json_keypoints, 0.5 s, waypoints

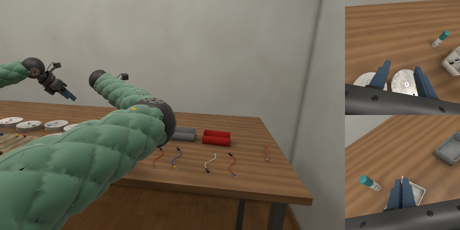R 887 445 135, 74 4 -67, 6 -100 0, 3. L 717 700 163, 71 6 -70, 9 -100 0, 48. Camera 235 -443 432, 69 66 -29, 70 -72 3
{"right": {"points": [798.3, 439.6, 214.8, 886.8, 456.3, 134.6, 888.1, 433.0, 134.6]}, "left": {"points": [632.6, 692.8, 248.1, 720.5, 665.9, 163.6, 714.5, 734.0, 163.4]}}

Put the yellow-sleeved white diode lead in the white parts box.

{"right": {"points": [809.2, 445.6, 173.4, 887.7, 460.1, 83.2, 888.9, 440.1, 83.2]}, "left": {"points": [633.0, 692.8, 247.8, 720.7, 665.9, 163.3, 714.8, 733.9, 163.1]}}
